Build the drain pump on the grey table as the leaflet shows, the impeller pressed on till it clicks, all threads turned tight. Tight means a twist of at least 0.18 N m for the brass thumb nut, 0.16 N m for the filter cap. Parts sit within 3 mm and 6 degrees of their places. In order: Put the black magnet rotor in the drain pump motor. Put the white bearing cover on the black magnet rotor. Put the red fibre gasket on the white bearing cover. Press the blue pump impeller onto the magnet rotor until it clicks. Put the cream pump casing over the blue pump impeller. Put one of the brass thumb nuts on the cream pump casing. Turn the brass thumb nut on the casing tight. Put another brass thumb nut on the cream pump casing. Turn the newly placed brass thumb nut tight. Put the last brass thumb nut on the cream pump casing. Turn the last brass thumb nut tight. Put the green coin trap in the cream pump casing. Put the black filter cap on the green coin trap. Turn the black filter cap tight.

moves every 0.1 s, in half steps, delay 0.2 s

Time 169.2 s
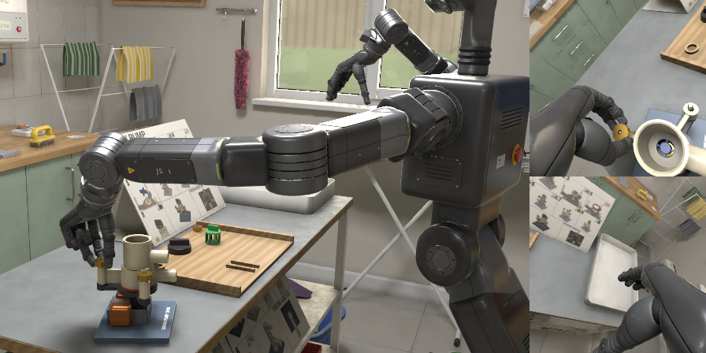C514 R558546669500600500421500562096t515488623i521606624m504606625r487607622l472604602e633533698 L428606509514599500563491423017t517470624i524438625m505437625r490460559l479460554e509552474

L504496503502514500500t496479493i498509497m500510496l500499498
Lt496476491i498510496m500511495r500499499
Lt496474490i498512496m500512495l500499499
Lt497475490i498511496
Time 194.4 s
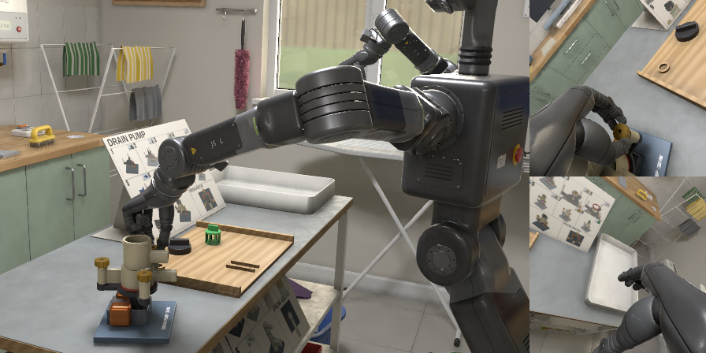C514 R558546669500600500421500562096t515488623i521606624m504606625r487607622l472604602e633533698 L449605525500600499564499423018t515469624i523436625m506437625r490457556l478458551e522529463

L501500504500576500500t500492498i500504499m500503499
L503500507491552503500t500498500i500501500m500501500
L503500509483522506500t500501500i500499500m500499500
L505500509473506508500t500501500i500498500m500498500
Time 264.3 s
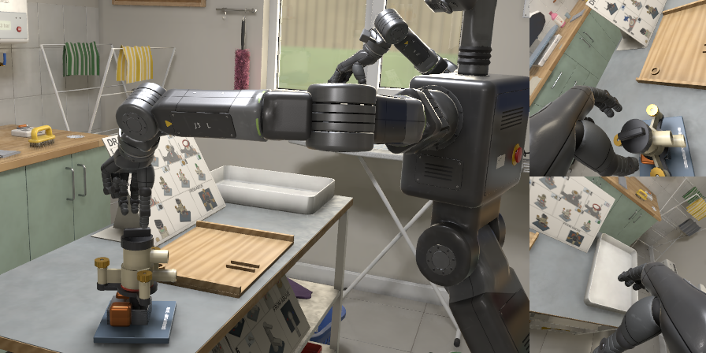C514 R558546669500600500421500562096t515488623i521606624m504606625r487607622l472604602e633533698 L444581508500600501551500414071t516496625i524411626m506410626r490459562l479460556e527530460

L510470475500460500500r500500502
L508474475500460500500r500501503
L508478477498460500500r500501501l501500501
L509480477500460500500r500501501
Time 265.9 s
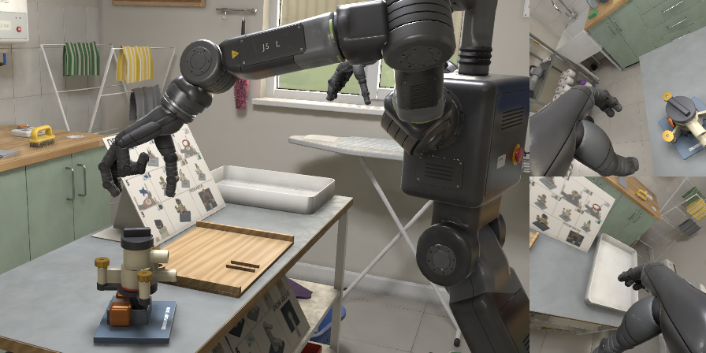C514 R558546669500600500421500562096t515488623i521606624m504606625r487607622l472604602e633533698 L452566485500600500600500501071t516496624i524410626m507411626r490460566l479461560e549499462

hold
hold
hold
hold
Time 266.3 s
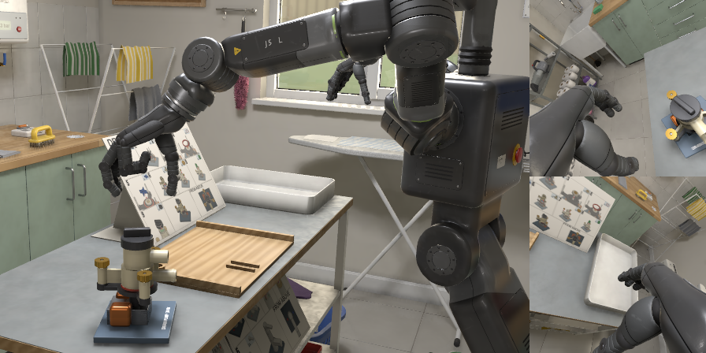C514 R558546669500600500421500562096t515488623i521606624m504606625r487607622l472604602e633533698 L452565484500600500600500503071t516496624i524410626m507411626r490460566l479461560e549499462

hold
hold
hold
hold
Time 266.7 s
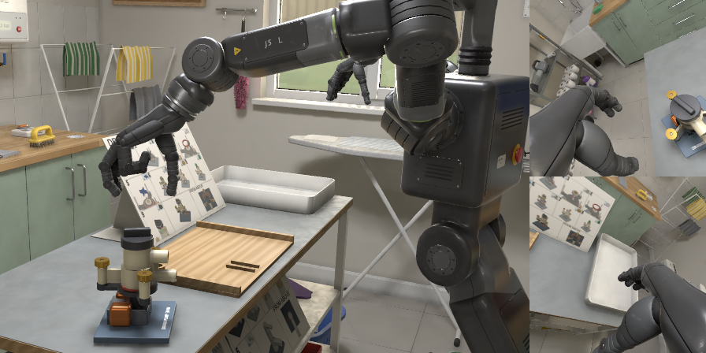C514 R558546669500600500421500562096t515488623i521606624m504606625r487607622l472604602e633533698 L452565484500600500600500503071t516496624i524410626m507411626r490460566l479461560e549499462

hold
hold
hold
hold
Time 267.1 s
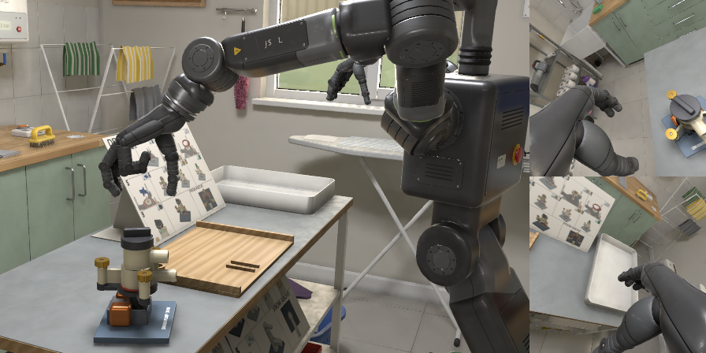C514 R558546669500600500421500562096t515488623i521606624m504606625r487607622l472604602e633533698 L452565484500600500600500503071t516496624i524410626m507411626r490460566l479461560e549499462

done
